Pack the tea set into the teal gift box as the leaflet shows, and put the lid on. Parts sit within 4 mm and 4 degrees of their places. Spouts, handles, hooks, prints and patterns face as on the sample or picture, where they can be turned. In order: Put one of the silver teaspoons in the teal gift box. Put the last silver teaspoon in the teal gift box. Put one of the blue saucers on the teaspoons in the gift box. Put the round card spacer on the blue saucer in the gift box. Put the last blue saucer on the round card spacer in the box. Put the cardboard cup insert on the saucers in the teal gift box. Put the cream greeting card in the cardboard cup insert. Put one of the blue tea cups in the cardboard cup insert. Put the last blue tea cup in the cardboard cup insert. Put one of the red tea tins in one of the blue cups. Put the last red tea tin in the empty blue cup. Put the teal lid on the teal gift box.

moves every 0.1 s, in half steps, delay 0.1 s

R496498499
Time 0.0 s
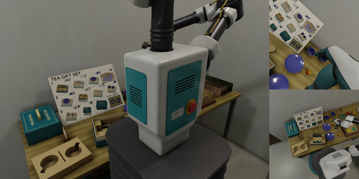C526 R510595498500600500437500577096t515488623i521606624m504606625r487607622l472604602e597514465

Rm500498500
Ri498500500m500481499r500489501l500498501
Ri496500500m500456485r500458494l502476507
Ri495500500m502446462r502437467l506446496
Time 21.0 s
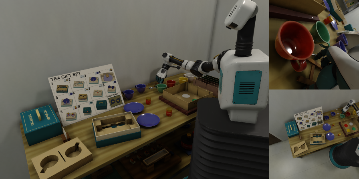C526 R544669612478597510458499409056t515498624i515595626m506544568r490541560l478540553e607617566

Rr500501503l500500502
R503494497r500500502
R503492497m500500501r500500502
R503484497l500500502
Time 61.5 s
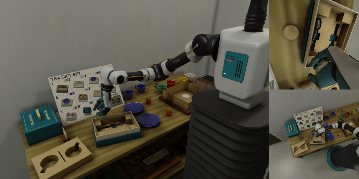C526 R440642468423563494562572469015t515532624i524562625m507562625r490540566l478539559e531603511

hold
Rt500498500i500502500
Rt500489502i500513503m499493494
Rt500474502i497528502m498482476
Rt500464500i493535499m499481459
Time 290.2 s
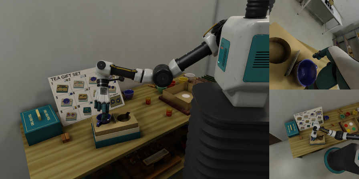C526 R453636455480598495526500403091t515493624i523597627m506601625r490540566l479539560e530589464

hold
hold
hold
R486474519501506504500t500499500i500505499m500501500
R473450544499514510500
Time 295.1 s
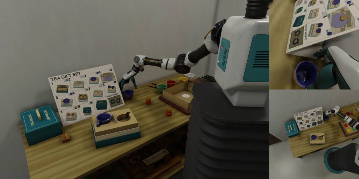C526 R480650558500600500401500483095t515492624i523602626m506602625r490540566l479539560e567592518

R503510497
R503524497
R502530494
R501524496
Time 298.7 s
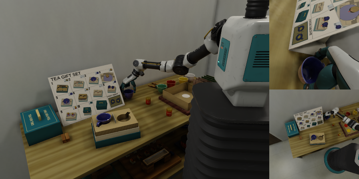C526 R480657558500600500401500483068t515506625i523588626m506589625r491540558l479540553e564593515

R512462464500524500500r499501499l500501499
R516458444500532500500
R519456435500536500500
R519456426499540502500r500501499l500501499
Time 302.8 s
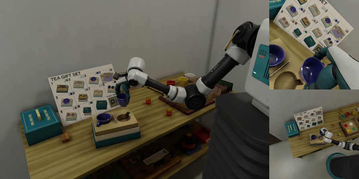C526 R477623472500600499438500578068t514506624i524588626m507589625r490543556l478542551e565610446

hold
hold
hold
hold
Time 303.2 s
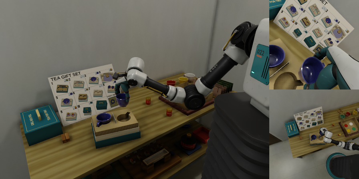C526 R477623471500600499438500578068t515506624i523588626m507589625r490543556l478542551e564610446

hold
hold
R504504480500516500500
R505512462500532500500
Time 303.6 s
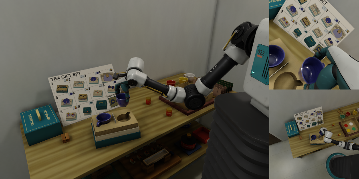C526 R477623472500600499438500578068t515506624i523588626m507589625r490543556l478542551e564610446

R504522451500540500500
R503524455502538501500
R503528459502538501500
R504526466500536500500
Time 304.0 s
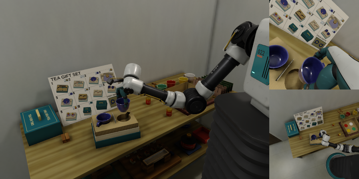C526 R477627464499600500458500591068t515506624i523588626m507589625r490543556l478542551e562610435

R504516478501524498500
hold
hold
R502496499
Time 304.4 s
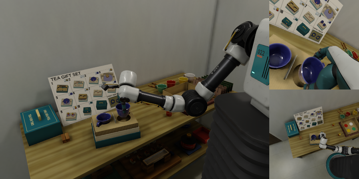C526 R478631459500600500475500597068t515506624i523588626m507589625r490543556l478542551e560609429

hold
R503508497500502500500
R503530497
R503544497500504500500
R501544496
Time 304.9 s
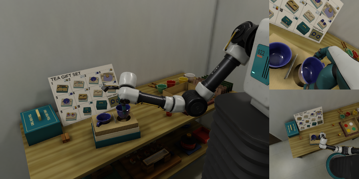C526 R478634459500600500476500597068t515506624i523588626m507589625r490543556l478542551e561609429

R501534496
R502528499
R502518499
hold
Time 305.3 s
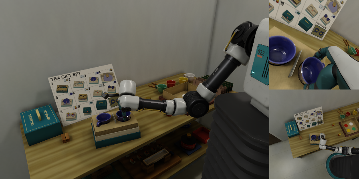C526 R478643459500600500477500597068t515506624i523588626m507589625r490543556l478542551e562610429

hold
hold
R502496499t501509500i499495500m500495500
Rt500499500i500499500m500499500
Rt500498500i500502500m500502500
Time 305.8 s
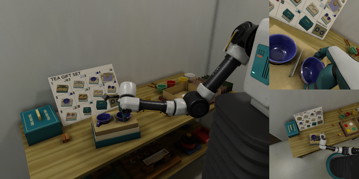C526 R478644459500600500477500597069t515505624i523588626m506589625r490543556l478542551e563610429

Rt500497500i500504500m500504500
Rt500491500i500511500m500511500r500499502l500499501
Rt500489500i500511500m500511500r500496504l501497503
Rt500493500m500507500r500499505l501498505
Rr500499503
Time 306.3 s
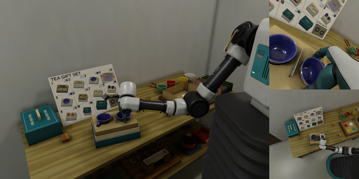C526 R478644459500600500477500597090t515495624i524599626m507599626r490542558l478540552e563610429

Rr500501504l500500502
Rl500500502
Rr500500503
R502494499l500500502
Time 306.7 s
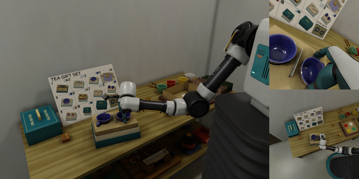C526 R478644459500600500477500597094t515493624i523601626m507601626r490541563l478539556e563610429

R502486499r500500502
R503476497r500499501l500500502
R501466496r500499501
R501458496
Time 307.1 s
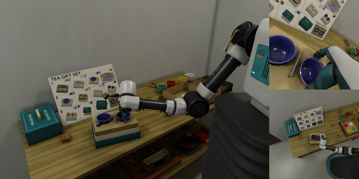C526 R478642459500600500477500597094t515493624i523601626m507601626r490541565l478539558e562610429

R502462499
R502476499
hold
hold
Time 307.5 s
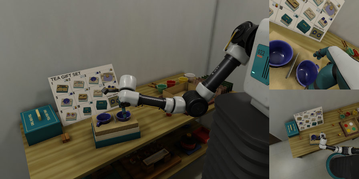C526 R478636459500600500477500597094t515493624i523601626m507601626r490540566l478539559e561609429

hold
R527488514500502500500t500511500i500489500m500489500
R554480530502506501500
R580490546502508501500t500510499i500491499m500489499
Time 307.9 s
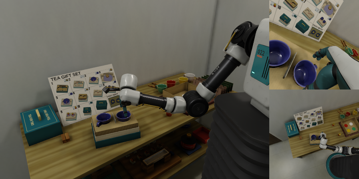C526 R481635461500600500478500597080t515499625i523594626m507595626r490540566l478539559e562610429

R593506554502510501500t500509499i500491499m500488499
R600516558500510500500t500501500i501500500m500499500
R600518558500510500500t500507500i500497500m500497500l501500499
R598520555502510501500t500505500i500495500m500496500l501500500
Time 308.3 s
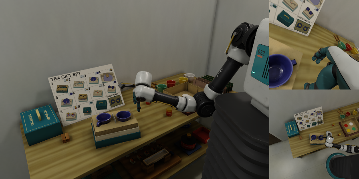C526 R499636472500600501484499599064t515507624i524587625m507586625r490540566l478539559e576617439

R600522556502510501500i500495500m500495500
R598522555502510501500t500501500i500499500m500499500
R600524558502510499500t501508500i500496500m500497500r500500499l500500499
R598524557502510499500t500499500i500499500m499500500r500500501l500500501
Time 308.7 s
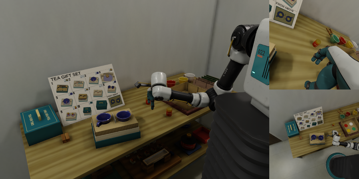C526 R519642484499600502491498600055t515512624i524582625m506582625r490540566l479539559e596619455

R596524557501510498500t500506500i500496500m500496500r500500499l500500499
R589524551500510500500t500498500i501500500m500500501r500500501l500500501
R578524546500510500500i500501500m500501500
R561524534t500497500i500501500m500501500
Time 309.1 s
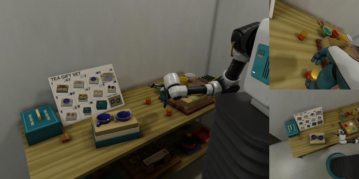C526 R539647495499600502498498600049t515516624i524580625m506580626r490540566l479539559e617610477

R545524525502506499500
R525514514
hold
R499498498
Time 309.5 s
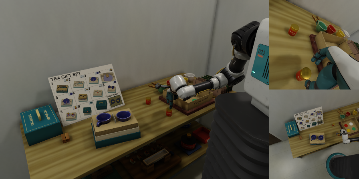C526 R547651500499600503502497600051t515514624i524580625m506580625r490540566l479539560e626600487

hold
hold
R494516498
R495532496
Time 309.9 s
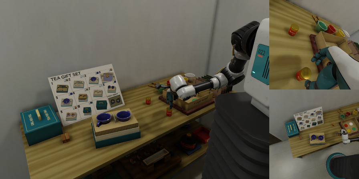C526 R547652500500600503502497600051t515514624i524580625m506580625r490540566l479539560e626600487

R495536496
R497528497
R497516497
hold
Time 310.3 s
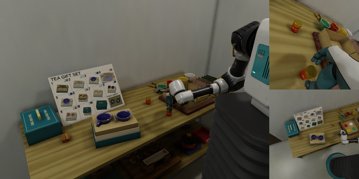C526 R546659500500600503502497600051t515514624i524580625m506580625r490540566l479539560e626605481

R499498498
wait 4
R497498497
hold
R497498497
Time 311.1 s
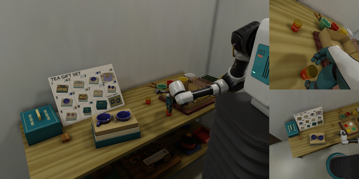C526 R546659500500600503502497600051t515514624i524580625m506580625r490540566l479539560e626606480

hold
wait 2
Rt500505500i500495500m500495500
hold
Rt500505500i500495500m500495500
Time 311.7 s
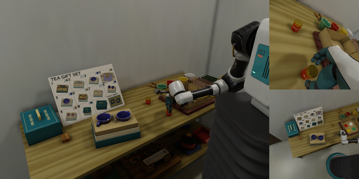C526 R546659500500600503502497600046t515516624i524578625m506577625r490540566l479539560e626606479

Rt500504500i500495500m500495500
Rt500504500i500495500m500495500
Rt500504500i500495500m500495500
Rt500504500i500495500m500495500
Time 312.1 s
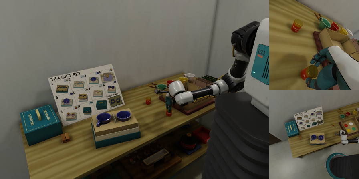C526 R546659500500600503502497600035t515521624i524571625m506571625r490540566l479539560e626606479

Rt500504500i500495500m500495500
Rt500499500i500495500m500500499
Rt500502499i500499499m500498499
Rt500508498i499498499m500496498r500500498l500500499
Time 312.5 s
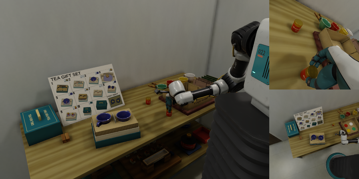C526 R546659500500600503502497600032t515521625i524567626m506569625r490540566l479539560e626606479

Rt501512498i499498499m500495499r500500497l501500497
Rt500509499m500496499
Rr500500497l501500497
Rm500495499r500500497
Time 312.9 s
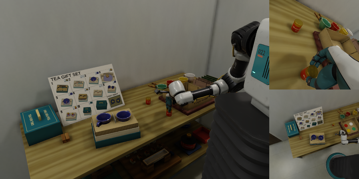C526 R546659500500600503502497600030t515523624i524568625m506569625r490540563l479539557e626606479

Ri500496500r500500497l500500498
Ri500496499r500500497l500500498
R499496498l500500498
R499484498501498498500t500509498m500495498r499501497l500501498
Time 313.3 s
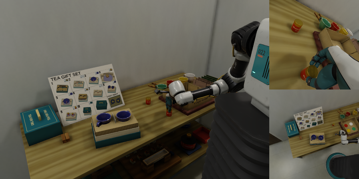C526 R546659500500600503502497600030t515523625i524567625m506569626r491540560l479539554e626606479

R499468498
R497454497504492499500l500501498
R495446494508486500500r500501499
R490434491512480501500t501510498r500501499l500501499
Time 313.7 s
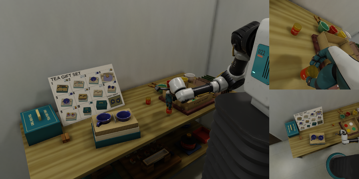C526 R546653500500600505498495600030t515523624i524567625m506568625r490541557l478540552e626603483

R482424484512476501500
R468414474514472502500m500494498r500501499l500501499
R452412465514468502500
R434422456512466503500i499496499r500501499
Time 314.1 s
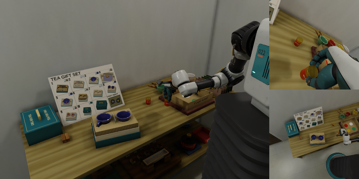C526 R541637497497599514480486597030t516523624i524567625m506568625r490542556l478541551e626600487

R419436448508466502500
R410454443506466502500
R407468440504466501500
R403480439502464501500
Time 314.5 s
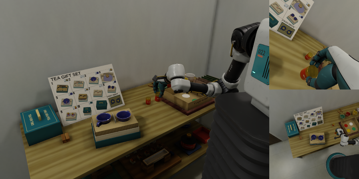C526 R525625487492598518458480589030t516523624i524567625m506568625r490543556l478542551e614613472

R401488438500464500500
R403496441496464499500
R403498441495464496500
R403500441492466493500
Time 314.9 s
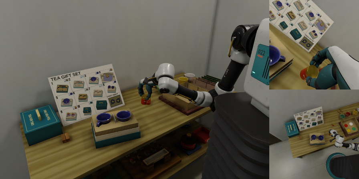C526 R505624475489598514437482576030t516523624i524567625m506568625r490543556l478542551e597620453

R403500441490466493500
R412502445490468491500
R422506453492470491500
R438510461492476491500
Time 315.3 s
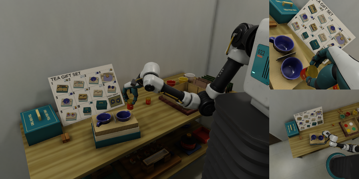C526 R485624463493600506420491560030t516523624i524567625m506568625r490543556l478542551e580618443

R454512470494482492500
R476508483495490494500
R492502491
hold
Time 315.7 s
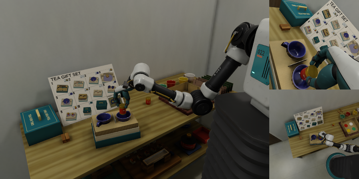C526 R477627458498600501414497551030t516523624i524567625m506568625r490543556l478542551e571615440

hold
hold
hold
R504496499
hold
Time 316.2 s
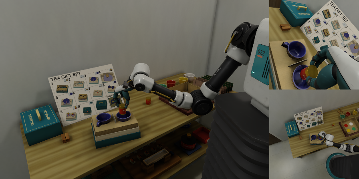C526 R477627458497600501414497551030t516523624i524567625m506568625r490543556l478542551e571615440

hold
hold
R504520499502500501500
R504540499502500499500
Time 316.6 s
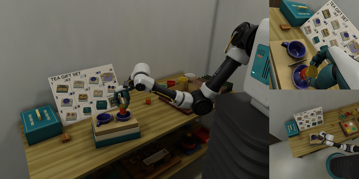C526 R477627459497600501414497551030t516523624i524567625m506568625r490543556l478542551e571615440

R504550499502500499500
R502542499
R502538499
R502530499
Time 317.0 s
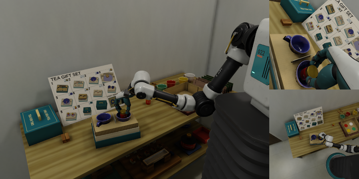C526 R478637459498600502414497551030t516523624i524567625m506568625r490543556l478542551e575616440

R502524499
R501518498
R501508498
hold
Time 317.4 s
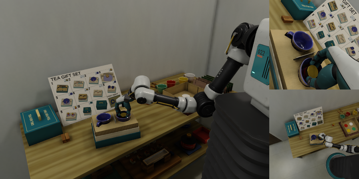C526 R478642459498600502414497551029t516523624i524567625m506568625r490543556l478542551e577617440

hold
Rt500505499i500498500m500497499
Rt500499500i500499500m500499500
Rt500498500i500502500m500502500
Rt500497500i500503500m500503500
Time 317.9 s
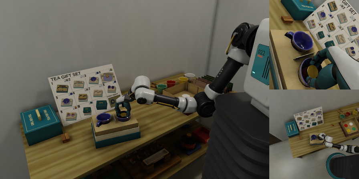C526 R478642459497600502414496551030t516523624i524567625m506568625r490543556l478542551e577617440

Rt500498500
Ri500501500
Rm500503501
Rt500497500
